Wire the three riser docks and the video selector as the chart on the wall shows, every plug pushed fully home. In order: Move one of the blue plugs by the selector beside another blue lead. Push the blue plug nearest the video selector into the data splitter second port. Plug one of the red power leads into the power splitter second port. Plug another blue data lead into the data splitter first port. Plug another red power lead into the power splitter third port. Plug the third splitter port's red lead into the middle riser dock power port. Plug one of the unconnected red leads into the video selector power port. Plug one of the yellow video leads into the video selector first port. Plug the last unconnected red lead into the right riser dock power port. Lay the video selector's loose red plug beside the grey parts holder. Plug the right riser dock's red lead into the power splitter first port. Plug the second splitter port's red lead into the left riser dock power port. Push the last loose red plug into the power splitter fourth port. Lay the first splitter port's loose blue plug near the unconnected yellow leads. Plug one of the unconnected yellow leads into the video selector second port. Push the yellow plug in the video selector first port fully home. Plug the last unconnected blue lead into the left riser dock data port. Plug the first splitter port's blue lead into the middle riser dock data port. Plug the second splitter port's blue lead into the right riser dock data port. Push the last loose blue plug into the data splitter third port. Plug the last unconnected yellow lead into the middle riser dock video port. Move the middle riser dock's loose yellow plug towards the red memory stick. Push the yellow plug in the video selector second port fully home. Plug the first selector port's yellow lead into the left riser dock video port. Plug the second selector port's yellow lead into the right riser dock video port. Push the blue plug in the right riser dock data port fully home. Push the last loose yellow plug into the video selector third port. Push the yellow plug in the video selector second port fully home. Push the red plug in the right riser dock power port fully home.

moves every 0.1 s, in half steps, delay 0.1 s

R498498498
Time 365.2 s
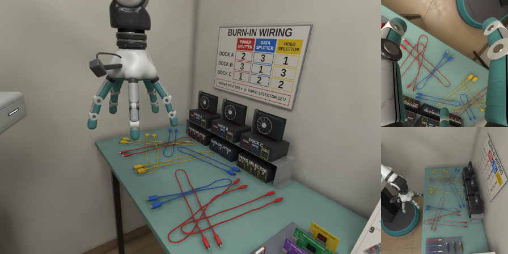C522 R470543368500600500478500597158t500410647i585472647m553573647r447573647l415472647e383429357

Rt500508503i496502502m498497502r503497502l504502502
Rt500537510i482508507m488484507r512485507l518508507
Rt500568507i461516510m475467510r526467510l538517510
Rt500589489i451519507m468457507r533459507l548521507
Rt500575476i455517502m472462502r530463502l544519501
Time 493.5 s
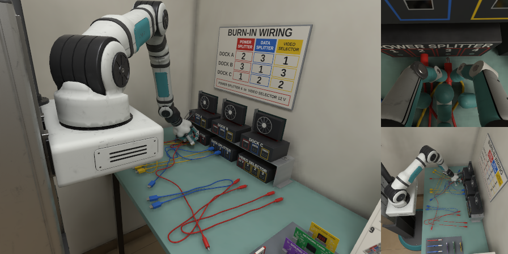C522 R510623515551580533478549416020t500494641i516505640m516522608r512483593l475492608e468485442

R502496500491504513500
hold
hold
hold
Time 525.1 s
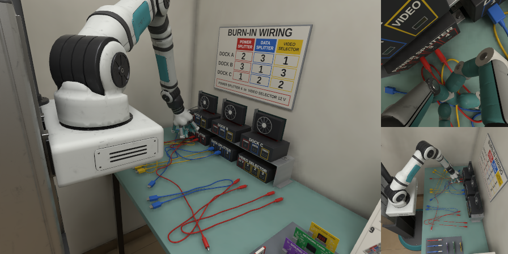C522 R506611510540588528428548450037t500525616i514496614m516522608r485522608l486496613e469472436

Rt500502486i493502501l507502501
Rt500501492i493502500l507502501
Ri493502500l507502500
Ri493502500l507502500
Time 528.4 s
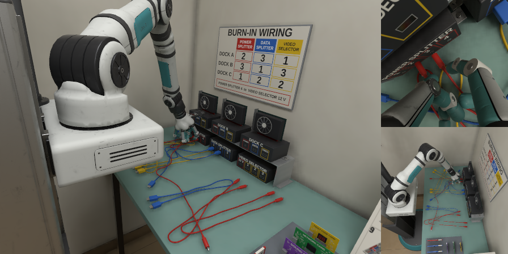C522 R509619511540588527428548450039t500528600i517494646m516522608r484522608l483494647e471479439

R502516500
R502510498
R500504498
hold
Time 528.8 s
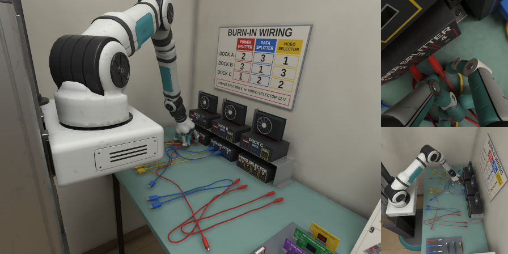C522 R510623512540588527428548450039t500528600i517494646m516522608r484522608l483494647e472482440

hold
hold
Ri491503499l510503499
hold
Ri490503498l511504497
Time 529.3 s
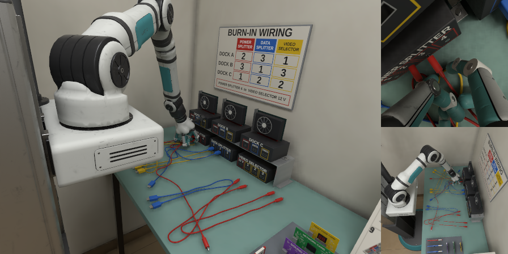C522 R510623512540588528428548450039t500528600i514495647m516522608r484522608l487496647e472482440

Ri492503498l507502497
Ri490504496l509503496
Ri487504494l514504493
Ri485504492l517504490
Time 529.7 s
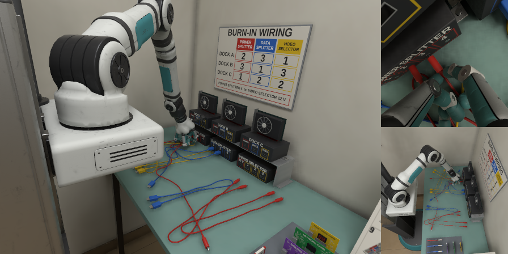C522 R510623512540588528428548450039t500528600i509498647m516522608r484522608l490498647e472482440

Ri482504489l520503487
R500498496500502500500i481504487l520502487
Ri481503487l521500487
hold
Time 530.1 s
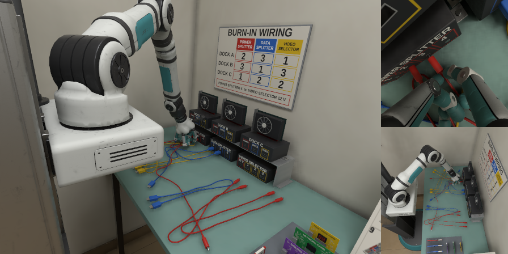C522 R510623512540588527428548451039t500528600i508499647m516522608r484522608l491499647e472482440

hold
hold
R502496502
R507494507
R511492509
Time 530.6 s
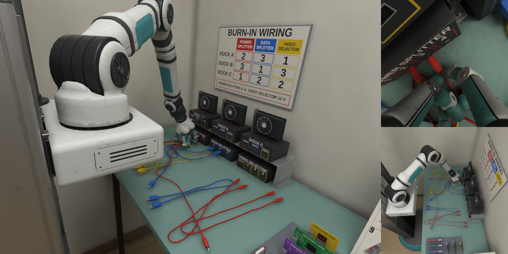C522 R510622512540588527428548451039t500528600i508499647m516522608r484522608l491500647e472482440

R513492511
R515494511
R517494511
hold
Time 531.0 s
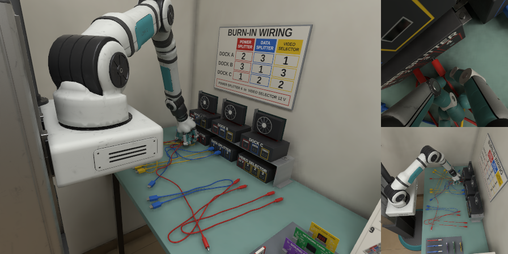C522 R511622514540588527428548450039t500528600i508505645m516522608r484522608l491505645e473483441

R510496505502500498500
R510496505
hold
hold
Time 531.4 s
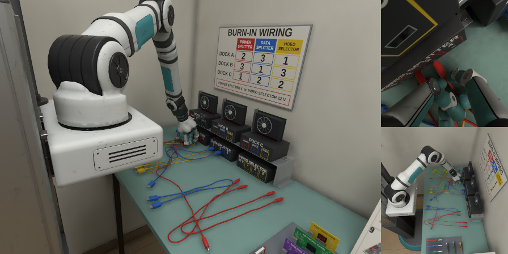C522 R512622514540588527428548450039t500528600i509507645m516522608r484522608l491507645e473483441

R508496505
R506494506
R509494507
hold
hold
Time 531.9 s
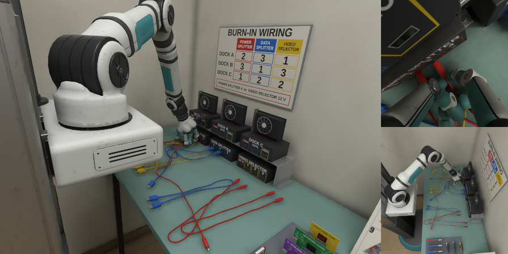C522 R512621514540588527428548450039t500528600i509507645m516522608r484522608l491507645e473483441

R508498505i493487498l507487498
Ri491487497l508487497
R511496507i490488496l510488495
R511496507i486489494l513489493
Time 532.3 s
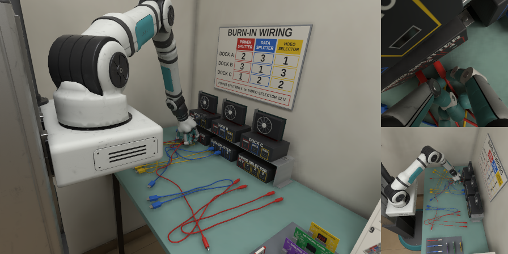C522 R512621515540588527428548450039t500528600i509502645m516522608r484522608l491502645e473483441

Ri483491492l516490492
Ri481492491l519491491
hold
hold
R504496500
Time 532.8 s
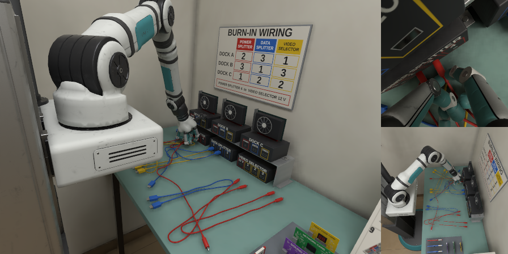C522 R512622515540588527428548450039t500528600i509502646m516522608r484522608l491501645e473483441

R498498496
hold
R502496500
hold
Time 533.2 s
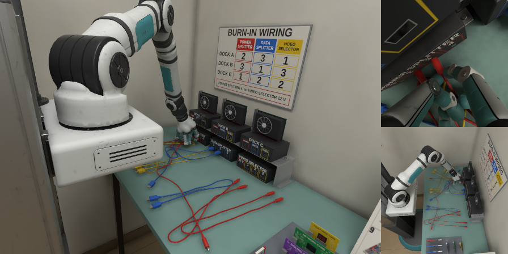C522 R511622514540588527428548450039t500528600i509498647m516522608r484522608l491498646e472483441

hold
Ri501497499l491497501
Ri509497501
Rl491497500
Ri509496500l491496500
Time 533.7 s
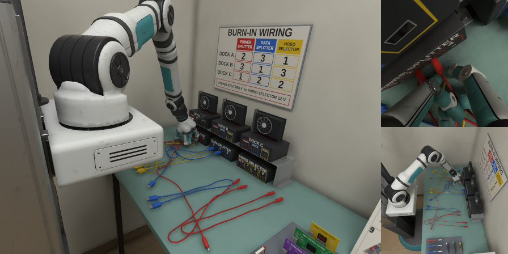C522 R512622514540587527428549451039t500528600i513497646m516522608r484522608l485496646e472483441

Ri509496500l491497500
Ri508497500l494498500
Ri505498500l498499500
Rl500500501
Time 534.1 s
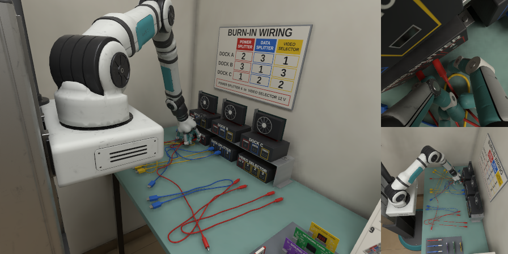C522 R512622515540587527428549451039t500528600i523493647m516522608r484522608l477493646e472483441

hold
Ri499500500
hold
Rl499500500
R498494496
R485476487l498500499
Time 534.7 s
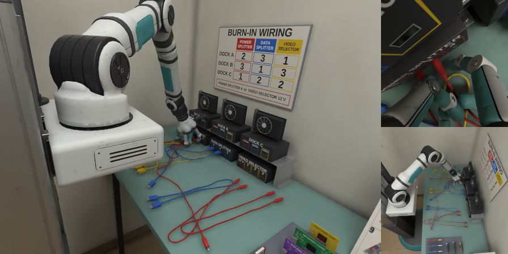C522 R512621514540587527428549451039t500528600i523492646m516522608r484522608l477493647e472483441

R470454472l499500500
R462440445500510500500
R463438419500524500500l501500500
R480448399500536500500i501500500l501500500
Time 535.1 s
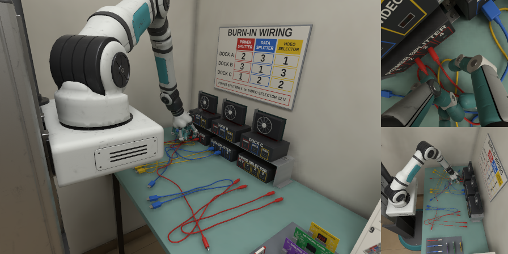C522 R504610504543587524424549457039t500528600i523492646m516522608r484522608l476493647e467469435

R501462388500546500500
R515470382498554500500
R521472382496556500500
R523470384492556499500
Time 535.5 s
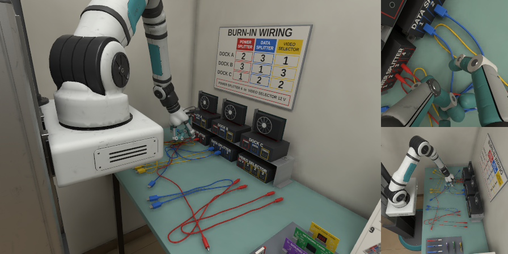C522 R506603479548587507414549487039t500528600i523492646m516522608r484522608l477493647e466458427

R525468386488556499500
R527464387484556501500
R529462387480556504500
R531460391476556506500
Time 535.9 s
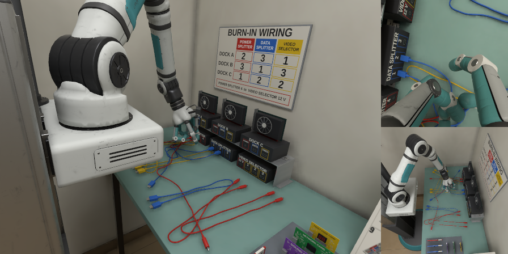C522 R512595454545587478415549518039t500528600i524492646m516522608r485522608l477493647e469452419

R534460393475554510500
R532472401477550512500
R527486414479544512500
R521504436483534509500
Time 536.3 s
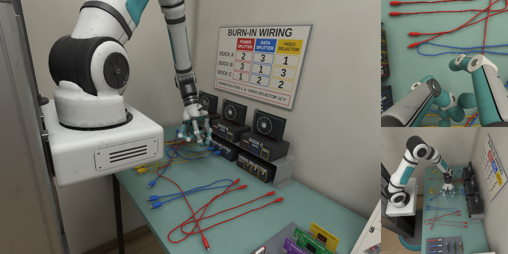C522 R517589432525584451422547541039t500528600i524492646m516522608r485522608l477493647e478450414

R515516457491522507500
R506512477
R501502492498504500500
hold
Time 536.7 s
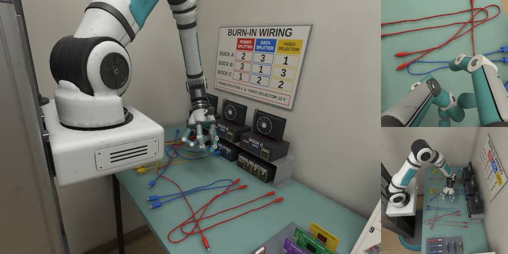C522 R519591426517582445425546547039t500528600i524492646m516522608r485522608l477493647e483452415

R500500498500500500500
hold
B495495500
B488486500
B479477500
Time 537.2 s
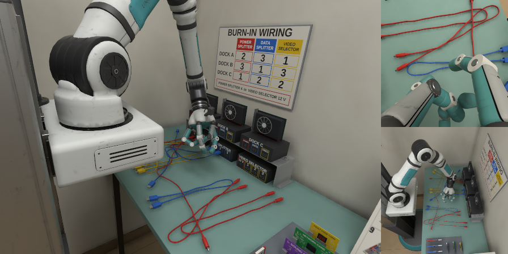C522 R519592425517582445425547546039t500528600i524492646m516522608r485522608l477493647e482453411

B472469500
B466463500
B462459500
B460457500
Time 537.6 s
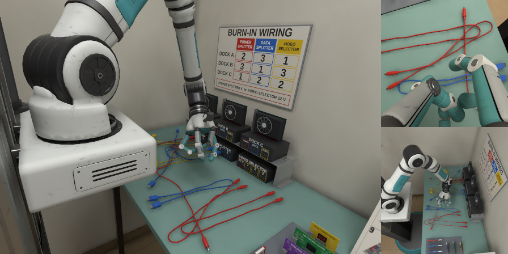C522 R516591405517582445425546547039t500528600i524492646m516522608r485522608l477493647e479452390

B461458501
B464460501
B468465500
B474472500
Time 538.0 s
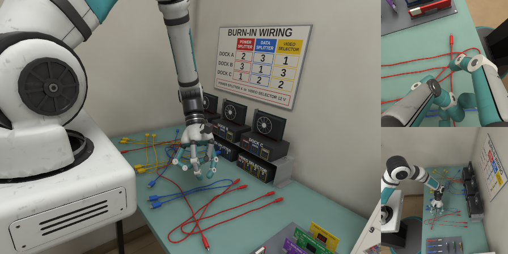C522 R513591381517582445425546547039t500528600i524492646m516522608r485522608l477493647e476453367

B482480500
B490489500
hold
hold
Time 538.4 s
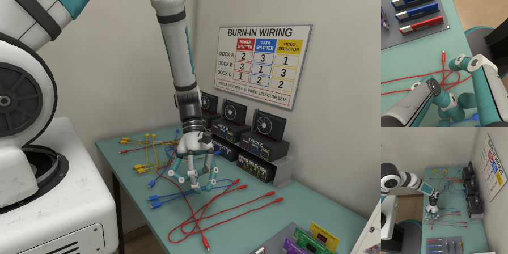C522 R511591370517582445425546547039t500528600i524492646m516522608r485522608l477493647e475453359

hold
hold
hold
R500522496
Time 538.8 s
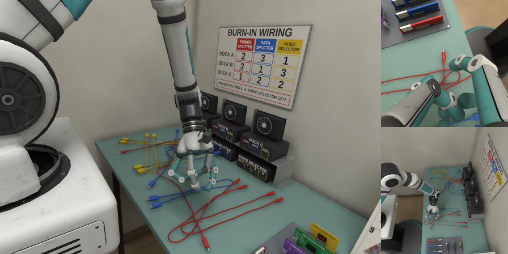C522 R511592371517582445425547547039t500528600i524492646m516522608r485522608l477493647e475453360

R500552498
R502580498
R502592496
R500576496
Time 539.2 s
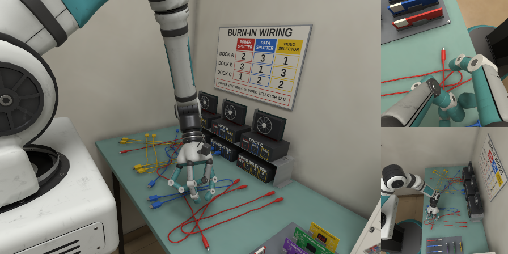C522 R512605371517582445425547546039t500528600i524492646m516522608r485522608l477493647e480464368

R500546496
R500520496502500500500
hold
hold
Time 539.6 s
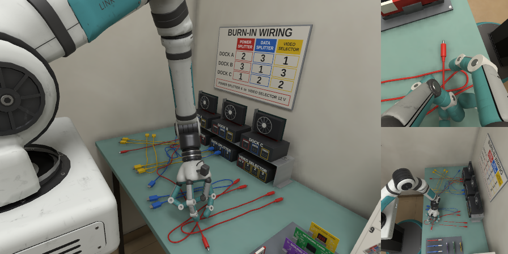C522 R512614371516582445425547547039t500528600i524492646m516522608r485522608l477493647e482469371

hold
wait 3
R500498500
hold
hold
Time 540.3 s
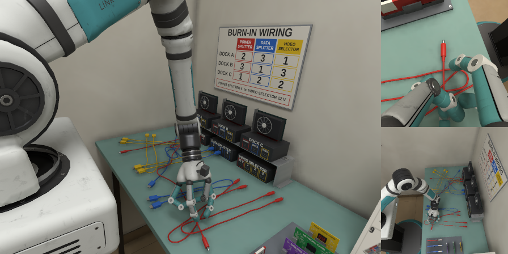C522 R512614371516582445425546547039t500528600i524492646m516522608r485522608l477493647e482469371

hold
Rt500491528i498500481l501500480
Rt500476543i501500465l499499464
Rt500479535i501500468l499499468
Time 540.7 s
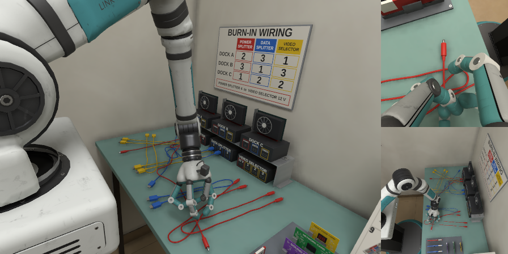C522 R512614371516582445425546547033t500519627i519494628m516522608r484522608l481494627e482469371

Rt500484517i506498482l494498482
hold
Rt500494504i503499497l496499498
Rl498500499
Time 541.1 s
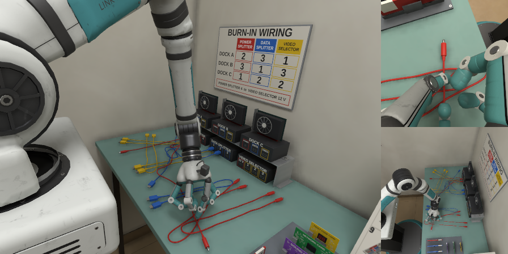C522 R512614371516582445425546547022t500503644i525492609m516522608r484522608l475492609e482469371

Ri501500499
Rt500499501
Rt500490502i492503503
Rt500483505
Rt500482505i492502502
